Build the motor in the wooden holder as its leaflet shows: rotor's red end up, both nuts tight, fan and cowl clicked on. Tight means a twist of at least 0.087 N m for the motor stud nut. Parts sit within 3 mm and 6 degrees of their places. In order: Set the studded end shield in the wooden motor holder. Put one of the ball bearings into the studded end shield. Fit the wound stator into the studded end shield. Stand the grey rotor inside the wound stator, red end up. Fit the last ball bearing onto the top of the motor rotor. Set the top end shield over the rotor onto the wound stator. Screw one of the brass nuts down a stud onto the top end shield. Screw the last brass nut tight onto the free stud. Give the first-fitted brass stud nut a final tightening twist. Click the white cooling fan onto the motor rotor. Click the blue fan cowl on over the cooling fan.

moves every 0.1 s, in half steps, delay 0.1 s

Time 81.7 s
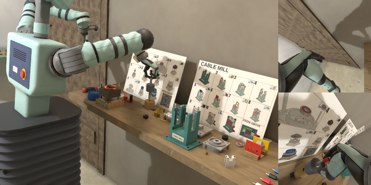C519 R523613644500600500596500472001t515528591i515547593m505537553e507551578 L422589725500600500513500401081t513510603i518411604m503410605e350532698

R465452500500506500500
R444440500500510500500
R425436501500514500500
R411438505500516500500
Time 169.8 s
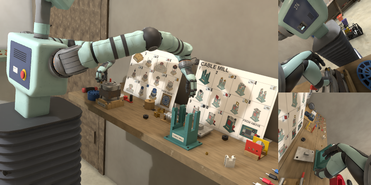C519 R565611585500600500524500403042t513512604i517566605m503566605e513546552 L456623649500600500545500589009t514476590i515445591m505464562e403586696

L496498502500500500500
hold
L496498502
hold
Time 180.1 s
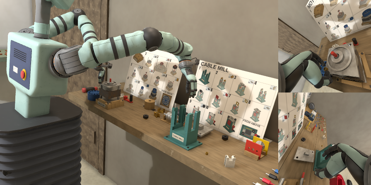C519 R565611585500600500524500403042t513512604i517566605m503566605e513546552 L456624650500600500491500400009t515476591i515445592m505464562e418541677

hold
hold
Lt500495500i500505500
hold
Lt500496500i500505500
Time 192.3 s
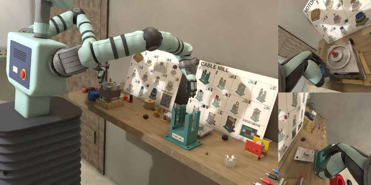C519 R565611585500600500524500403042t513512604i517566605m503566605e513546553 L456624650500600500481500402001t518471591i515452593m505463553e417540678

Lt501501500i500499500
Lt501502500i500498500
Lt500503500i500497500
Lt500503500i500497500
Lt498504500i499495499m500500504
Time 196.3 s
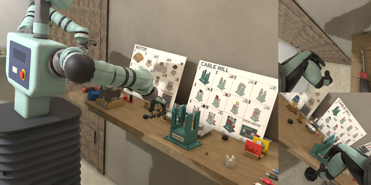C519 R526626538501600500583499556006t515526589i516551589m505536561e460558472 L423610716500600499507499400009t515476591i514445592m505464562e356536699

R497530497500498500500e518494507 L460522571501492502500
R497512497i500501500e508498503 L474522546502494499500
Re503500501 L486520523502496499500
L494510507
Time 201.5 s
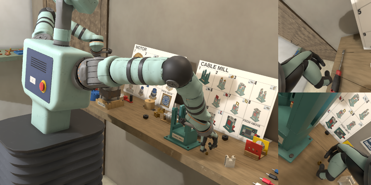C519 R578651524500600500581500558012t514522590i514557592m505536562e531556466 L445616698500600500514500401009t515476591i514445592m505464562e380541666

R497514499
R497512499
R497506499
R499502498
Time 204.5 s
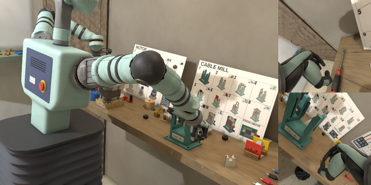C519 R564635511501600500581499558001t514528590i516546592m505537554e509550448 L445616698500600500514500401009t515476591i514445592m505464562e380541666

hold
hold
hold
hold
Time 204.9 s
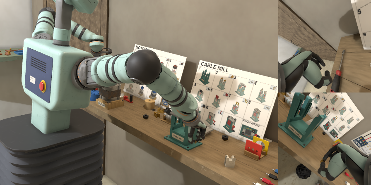C519 R562635509501600500581500558002t514528590i516546592m505538553e506549447 L445617698500600500514500401009t515476591i514445592m505464562e381541666

B500503500
B500514500
B500528500
B500541500
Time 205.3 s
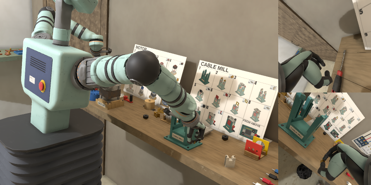C519 R560636511500600500581500558002t514528590i516546592m505538553e505549449 L444616700499600501514501401009t515476591i514445592m505464562e379541668

B500551500
B500556500
B500557500
B500553500
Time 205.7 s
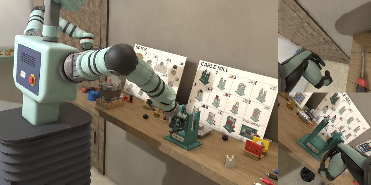C519 R544634530501600500581500558002t514528590i516546592m505538553e491549464 L427617719500600500514500401009t515476591i514445592m505464562e365541684

B500546500
B500534500
B500521500
hold
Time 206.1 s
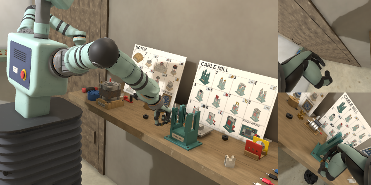C519 R532634544501600499581500558002t514528590i516546592m505538553e478549479 L415617733500600500514499401009t515476591i514445592m505464562e352541699

hold
hold
hold
hold
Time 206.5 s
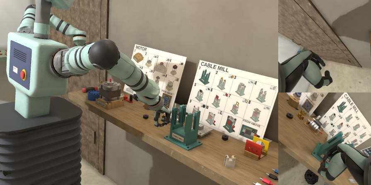C519 R532635543500600500581500558002t514528590i516546592m505538553e476549481 L416616732500600500514500401009t515476591i514445592m505464562e351541701

hold
hold
hold
hold
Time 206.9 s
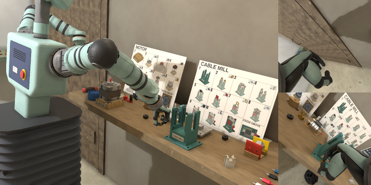C519 R532635544501600500581500558002t514528590i516546592m505538553e476549481 L415617733500600500514500401009t515476591i514445592m505464562e350541700

R494496507500498500500
R486490523500494500500
R476484545500488500500
R468480563500484500500
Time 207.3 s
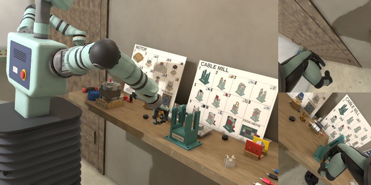C519 R530634547500600500580500561002t514528590i516546592m505538553e477549481 L415616732500600500514500401009t515476591i514445592m505464562e351541700

R461478577500480500500
R456478586500478500500
R452476587500478500500
R453476589503478501500
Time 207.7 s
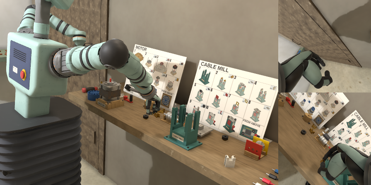C519 R522630565501600499569500572002t514528590i516546592m505538553e484550485 L415616732500600500514500401009t515476591i514445592m505464562e351541700

R453476589503476501500
R453476589500476500500
R455476589500478500500
R455478589503478501500e555498574
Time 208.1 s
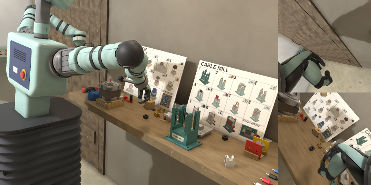C519 R512625585501600499556500583002t514528590i516546592m505538553e496551495 L415616732500600500514500401009t515476591i514445592m505464562e350541700

R453478589503476501500
R455478589500476500500
R453480589500478500500
R453480589502478499500
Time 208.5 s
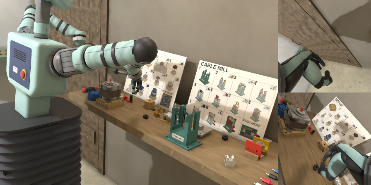C519 R502621605500600499540501591002t514528590i516546592m505538553e508551513 L415616732500600500514500401009t515476591i514445592m505464562e350541700

R453480589503476501500
R455482589503476501500
R455484589503476501500e509492598
R455486589502476499500
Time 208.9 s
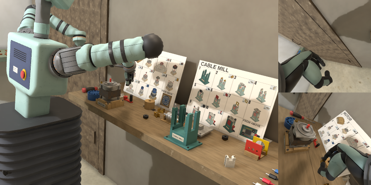C519 R493617625500600499523501597002t514528590i516546592m505538553e514550535 L415617733500600500514500401009t515476591i514445592m505464562e350541700

R455490589502478499500
R457496583503478501500
R466506564503482501500
R477514544502488499500
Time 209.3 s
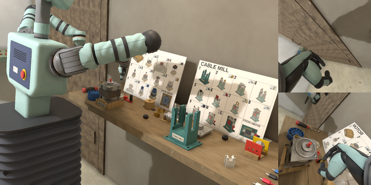C519 R483617645500600499507501600002t514528590i516546592m505538553e514549556 L415617733500600500514500401009t515476591i514445592m505464562e350541700

R490520522
R497522503
R500512496503500501500
hold
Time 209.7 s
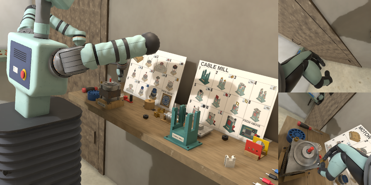C519 R481621649500600499503501600002t514528590i516546592m505538553e513553564 L415617733500600500514500401009t515476591i514445592m505464562e350541700

hold
hold
R498500496
R498502494
R498504496
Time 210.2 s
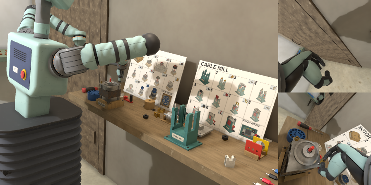C519 R481622649500600500503500600002t514528590i516546592m505538553e513554563 L415617733500600500514500401009t515476591i514445592m505464562e350541700

R498504496
R498504496
R499504498
hold
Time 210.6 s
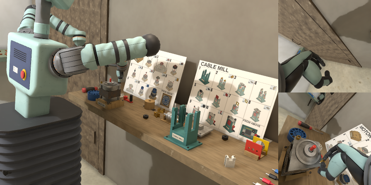C519 R481623649500600500503500600002t514528590i516546592m505538553e514554563 L415617733500600500514500401009t515476591i514445592m505464562e350541700

hold
hold
R500498496499508498500
R500498494499548498500
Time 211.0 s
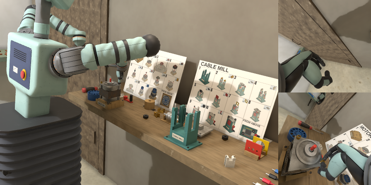C519 R481623649500600500503500600002t514527590i516546592m505538553e514555564 L415617733500600500514500401009t515476591i514445592m505464562e350541700

R500498494498592501500
R498498494501610502500
R498496494502614499500
R496496495499614498500
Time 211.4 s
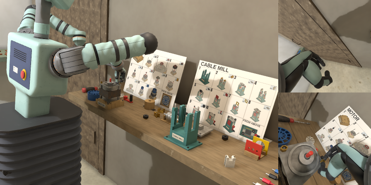C519 R481624648499600500556501583002t514528590i516546592m505538553e510553572 L415617733500600500514500401009t515476591i514445592m505464562e350541700

R496496495499614498500
R496496495499616498500
R497496497499616498500
R497496497499614498500e453522559
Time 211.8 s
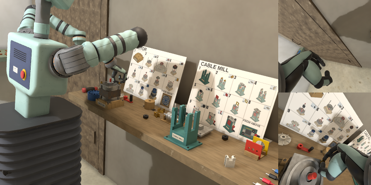C519 R481623648499600501599501510002t514528590i516546592m505538553e499551590 L415617733500600500514500401009t515476591i514445592m505464562e350541700

R497496497499614498500
R497498497500614500500
R496498500500614500500
R496498500498614501500
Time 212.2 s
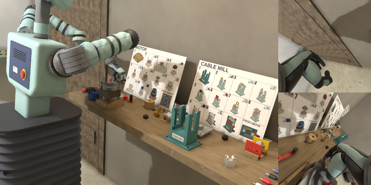C519 R480623648500600501572500431002t514528590i516547592m505538553e491556600 L415617733500600500514500401009t515476591i514445592m505464562e350541700

R496498500500614500500
R498498501500614500500t501503500i501494496
R498500501500614500500e520546485
R498500501500614500500
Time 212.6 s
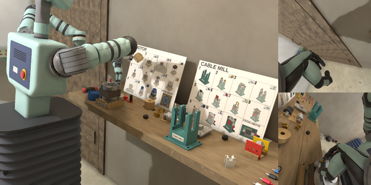C519 R480623648500600500494500400001t514529589i515548593m505538553e491564602 L415617733500600500514500401009t515476591i514445592m505464562e350541700

R500500500500614500500t500502500
R500500500501614502500
R502500499501614502500e540604435
R502500499501614502500
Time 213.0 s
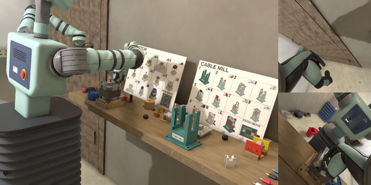C519 R479623649501600500420501440001t515529590i515547592m505538553e499579593 L415617733500600500514500401009t515476591i514445592m505464562e350541700

R504500498501616502500
R503500497501616502500
R503502497501616502500e485600439
R503502497501614502500
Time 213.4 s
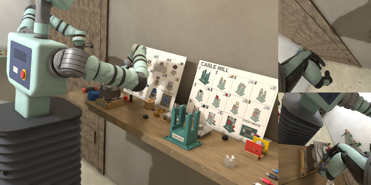C519 R480623649501600500402501522002t514528590i515547592m505538553e503601578 L415617733500600500514500401009t515476591i514445592m505464562e350541700

R505500496500614500500e485564448
R505500496500616500500e506528448
R502500495503606501500e511512459
R502500495504566500500
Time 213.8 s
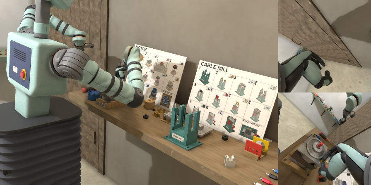C519 R480623649501600498454502589002t514528590i515547592m505538553e501614567 L415617733500600500514500401009t515476591i514445592m505464562e350541700

R500500496503524501500
hold
hold
R498498496i501495497
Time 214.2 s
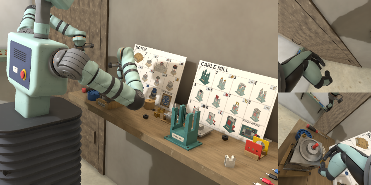C519 R481623649500600500482500598001t514528590i515547592m505538553e502615565 L415617733500600500514500401009t515476591i514445592m505464562e350541700

R498496496t500501500i500498499
Rt500499500i500501500
R498496496500492500500t500498500
R498496496500452500500t500497500i500502500
R499494498500408500500t500497500i500503500
R499494498500390500500t500496500i499507500m500500502
